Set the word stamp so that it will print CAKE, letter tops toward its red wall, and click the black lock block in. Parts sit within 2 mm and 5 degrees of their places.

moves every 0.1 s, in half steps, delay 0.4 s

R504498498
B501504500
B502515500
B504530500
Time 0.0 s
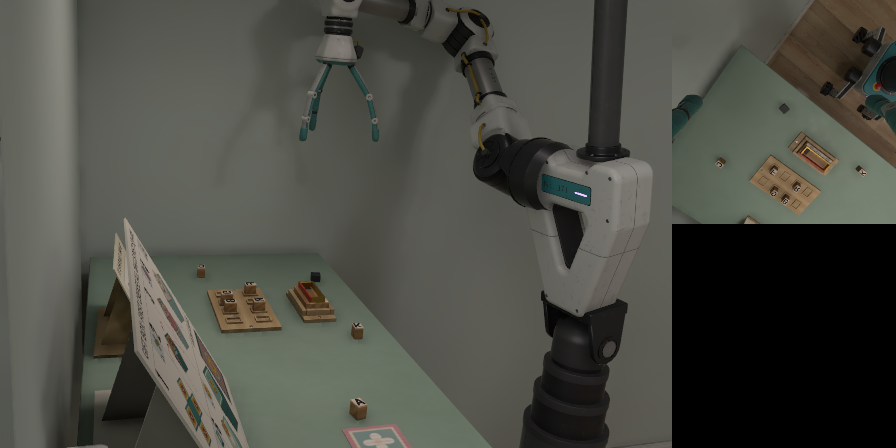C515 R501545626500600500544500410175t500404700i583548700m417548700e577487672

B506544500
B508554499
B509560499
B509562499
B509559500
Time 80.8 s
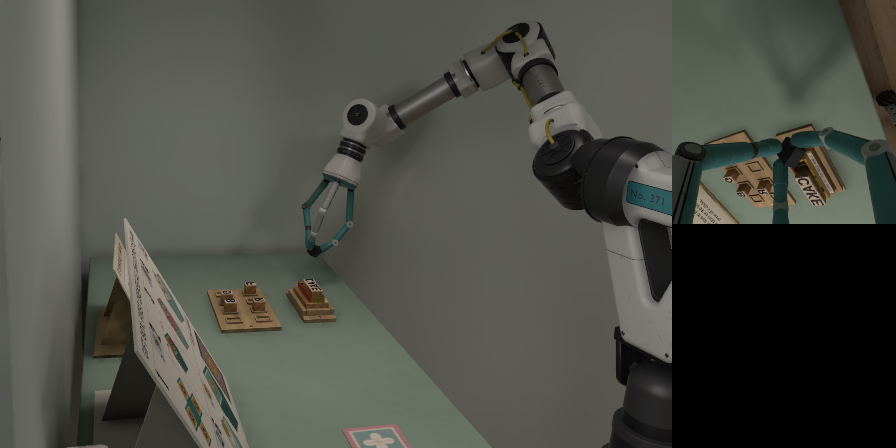C515 R496603608474592471574499433015t500491697i516506698m485504699e595493620

R490530465493528447500
R494536477496520461500
R499538490498512478500
R502532496
hold
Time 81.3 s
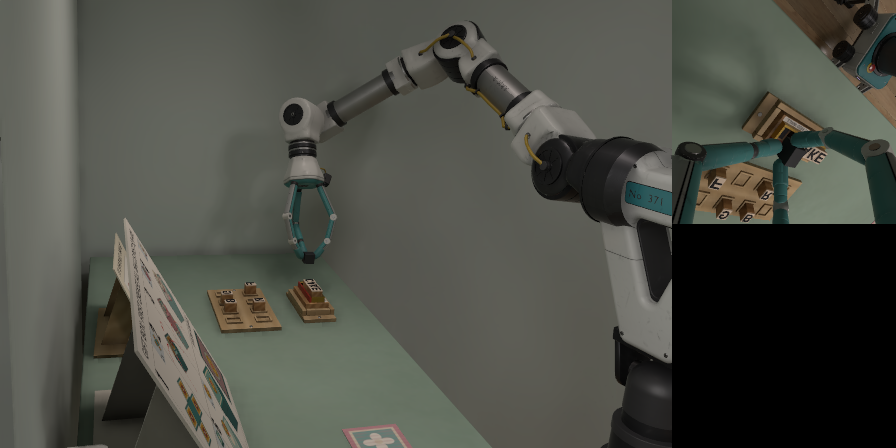C515 R494605596515589458535455418015t500491697i516506698m485504698e564498613

hold
hold
hold
hold
hold
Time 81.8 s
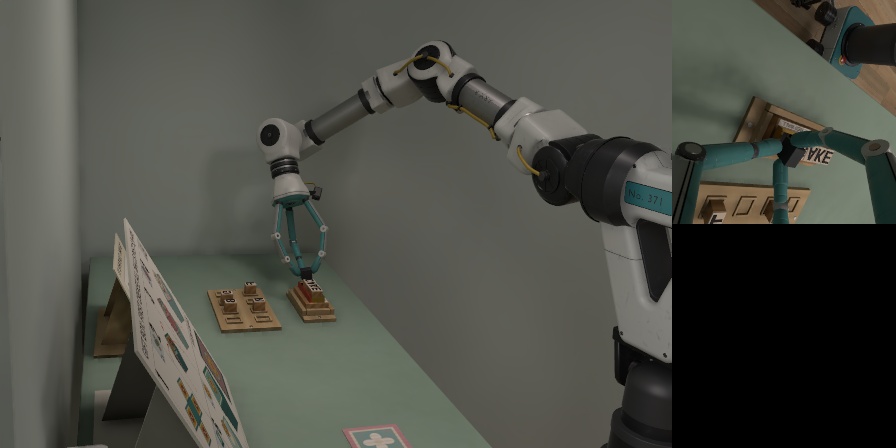C515 R493612593527585454518449416015t500491697i516506698m485504698e554507612

R506498499
hold
hold
R504496498
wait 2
R504498498t500499500i492499498m508500498
R506502497498498500500t500498500m507500498
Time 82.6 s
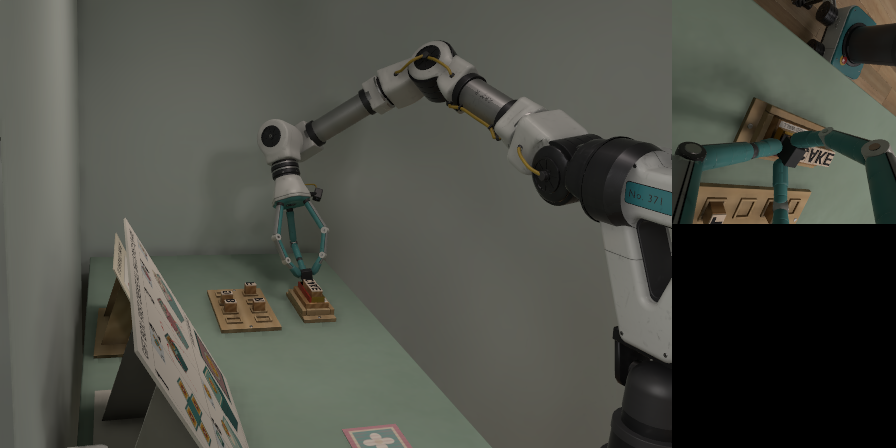C515 R494612593527585455519449416015t500491697i516506698m485504698e554507612

R507506493496496502500i494500499m506501499
R507508493494496501500t500498501
R503506492m506501499
R503504494
R502502496500500502500i494499499
R504502498499500508500m505500499
R508500501496500516500i494500499
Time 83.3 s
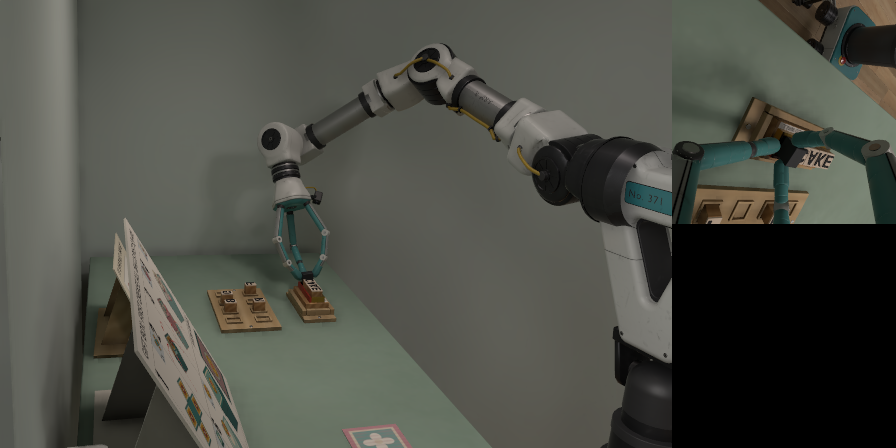C515 R494614592527584453520447417017t500488698i516506699m485506699e554509613

R510502503494500519500
R510502503494500519500t500499500
R508504501497500514500i495499498
R506502499497500508500
R504500498
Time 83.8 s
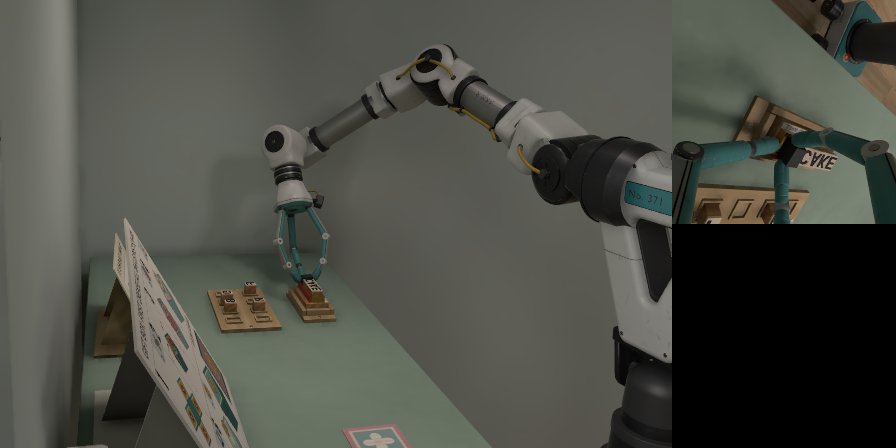C515 R494615592523584452523447418018t500488698i516507699m485506699e556509614

hold
hold
hold
hold
hold
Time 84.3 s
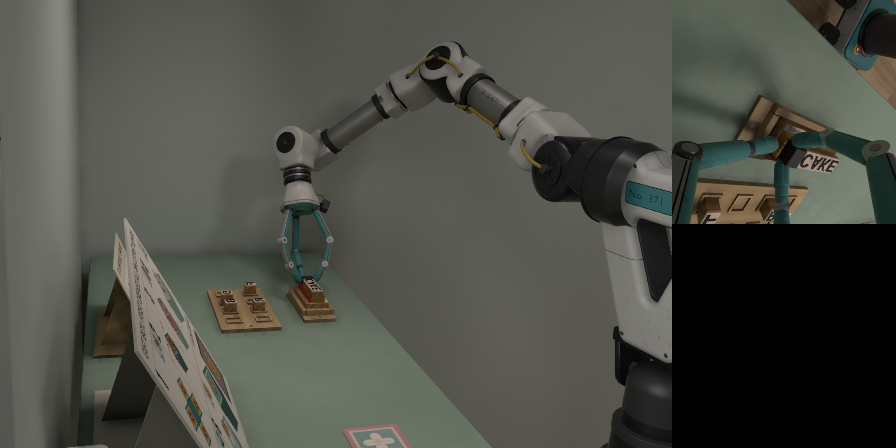C515 R494616592516585449527447420019t500487698i516507699m484506699e561507616

R504500498t500496501i499501500m502501499
Rt500491501i504504501m497504500
R504498498t500489501i506505501m494506500
R502494498i506505500m494505500
R502490498i503502500
R502482498504500502500i501501500
R504476496510500503500
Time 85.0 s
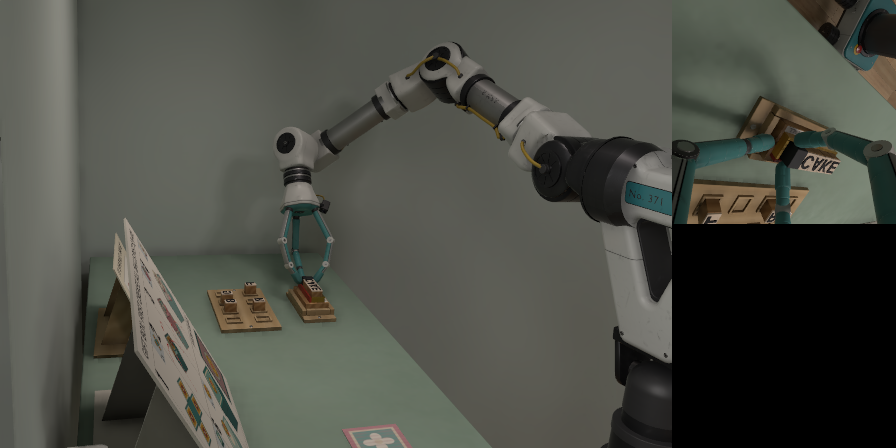C515 R494616592516585449527447420027t500480699i518509699m483509699e561508616

R505472492519500506500
R505472488531502509500
R508476485541502512500m501500500
R510478481547502515500
R510482481545502515500
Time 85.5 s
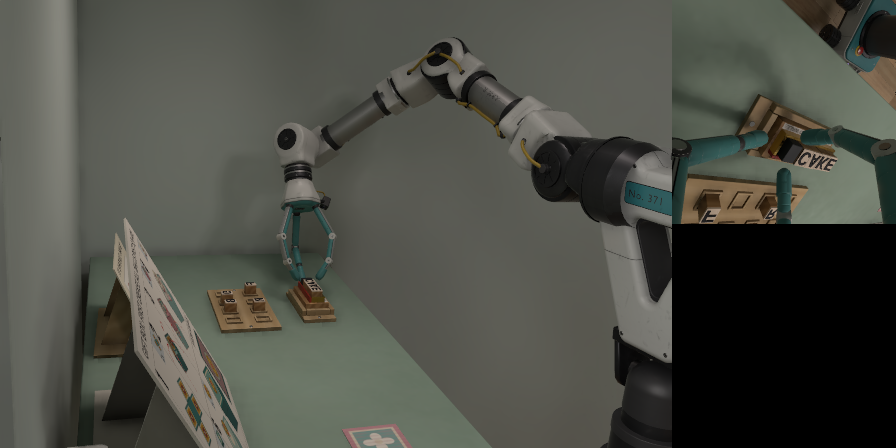C515 R494614592515586452528449418038t500475699i522513699m477513699e561505615

R508486481541502512500
R508490485535502512500
R505494486529500509500
R505496488523500508500
R505498490518500506500
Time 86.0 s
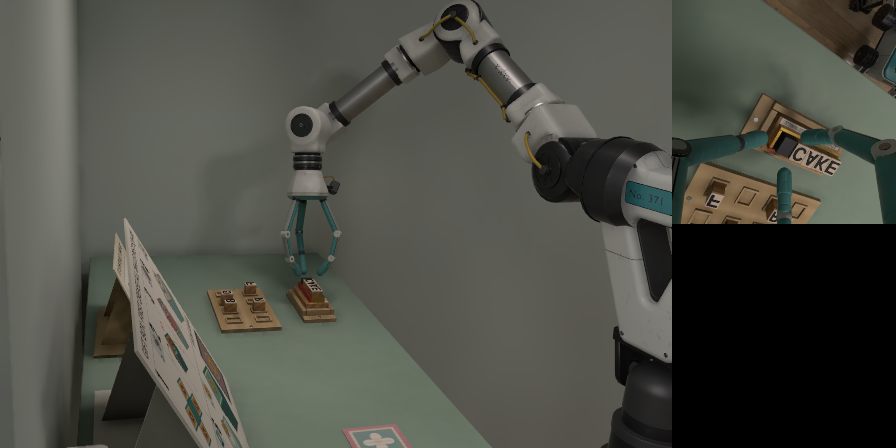C515 R495611591506598480530479407038t500475699i522513699m478513699e564487606

hold
hold
hold
hold
hold
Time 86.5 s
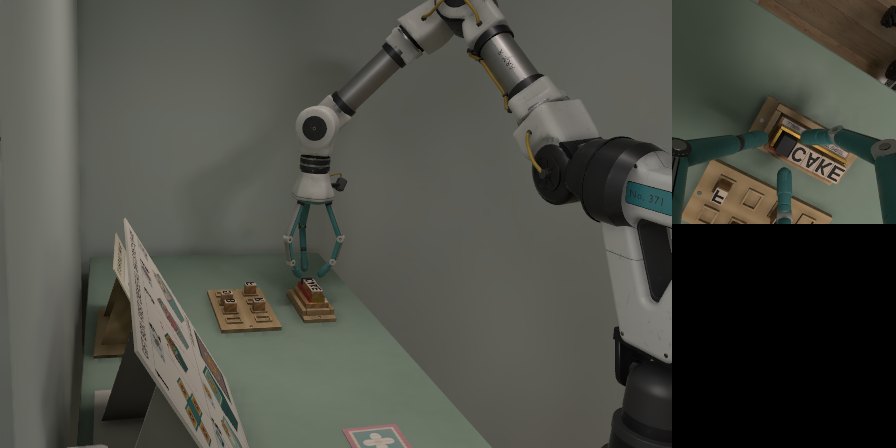C515 R495610590500600499530499405038t500475699i522513699m478513699e562475594

Rt500503500i498499500m501499500
Rt500505500i496498500m503498500
Rt500505500i496498500
Rt500505500i496498500m503498500
Rt500505500i496498500m503498500
Rt500505500i496498500m503498500
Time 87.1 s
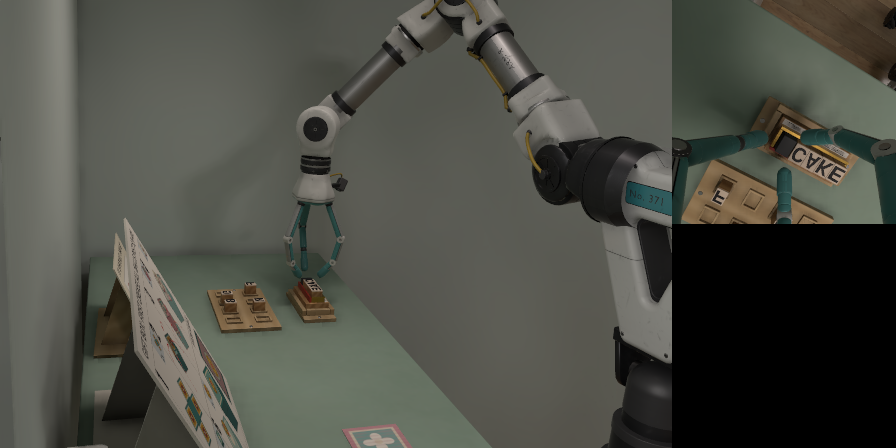C515 R495610590500600500530500405037t500476699i522513699m479513699e561475593

Rt500505500i496497500m503498500
Rt500505500i496497500m503498500
Rt500505500i496498500m503498500
Rt500505500i496498500m503498500
Rt500505500i496498500m503498500
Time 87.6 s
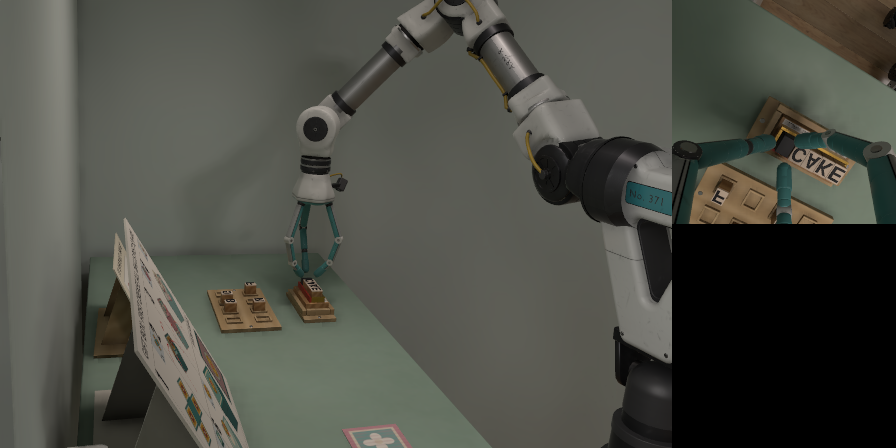C515 R495610590500600500530500405022t500485699i515509699m483510699e561475593

Rt500505500i496498500m503498500
Rt500505500i496498500m503498500
Rt500503500i496498500m503498500
Ri496497500m503498501
R502502498i495497500m503498501
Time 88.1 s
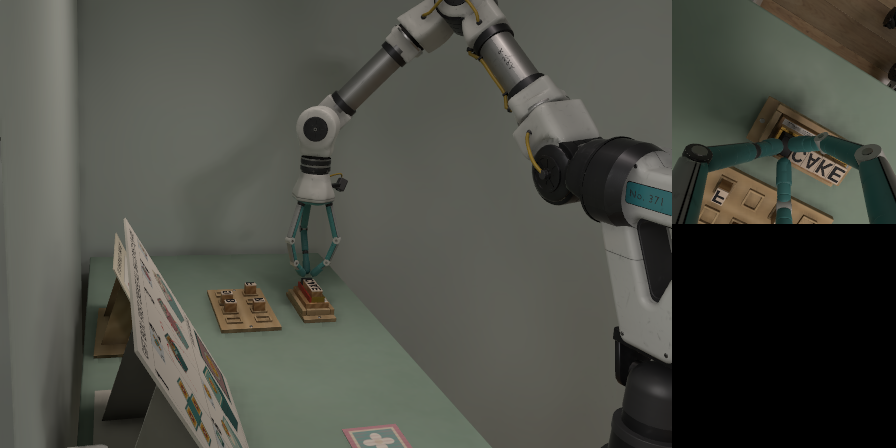C515 R495610590500600500530500405008t500493699i509505699m488507699e561475593

R502508498502502500500i496497499m504498500
R502514498m506497500
R502516498t500506498i493495497m506497498
R502516498i492495497m506497497
R504522500
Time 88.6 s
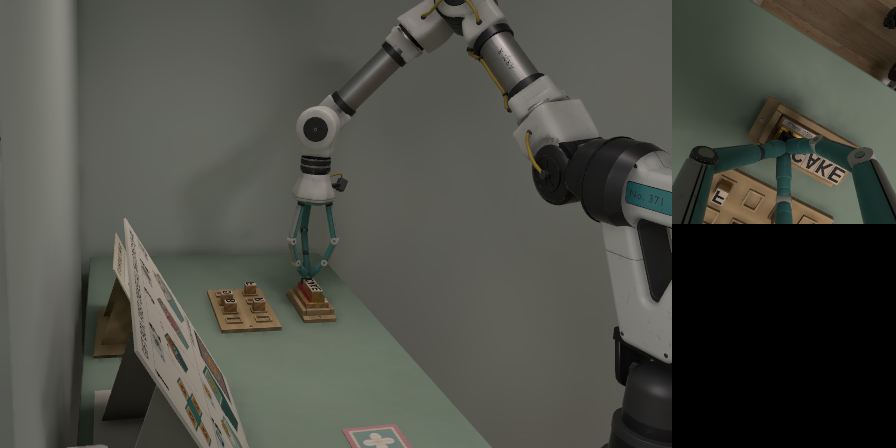C515 R495611590500600500530500405000t500496700i505504701m492504700e561475593

R502528500t500509497i488493496m509495496
R502534500t500509497
hold
hold
hold
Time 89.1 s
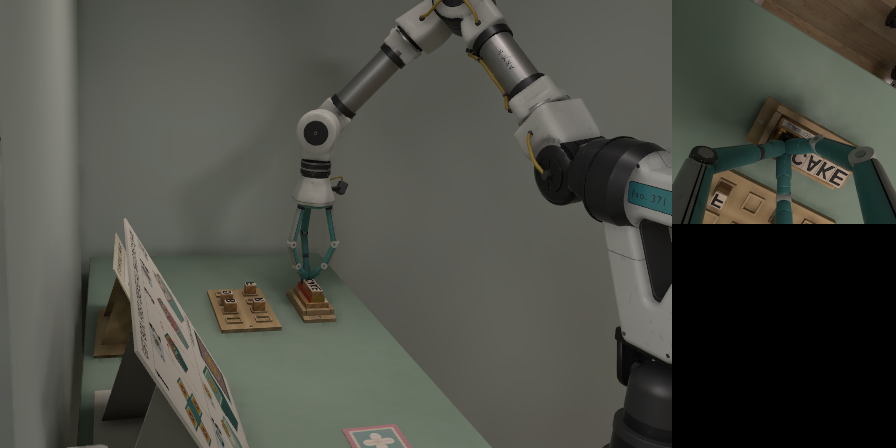C515 R495612589500600501529501404000t500496700i505503699m494503699e559475593

R504520500
R504506500
R502494500
R502486500
R502484498
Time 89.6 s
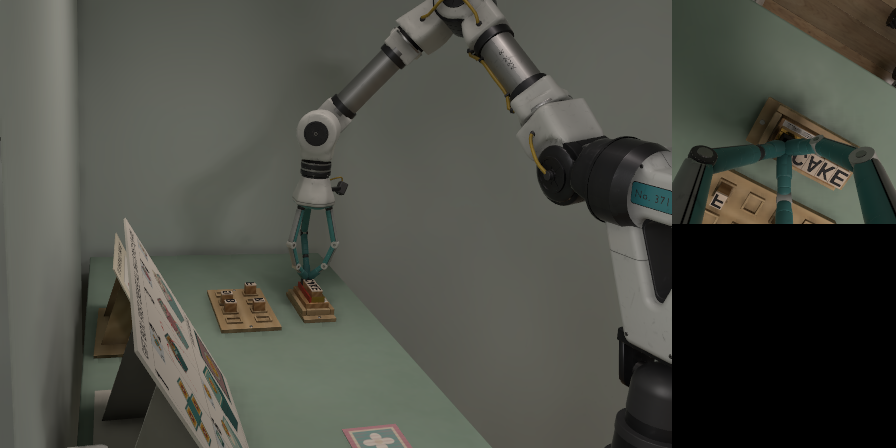C515 R495612590499600501529501404000t500496699i505503699m494503699e559476593

Rt500510496i488492494m511494495
R506490497t500511496i487491494m512493495
Rt500512495i485490493m513492494
Rt500513495i484489493m515492494
Ri484489492
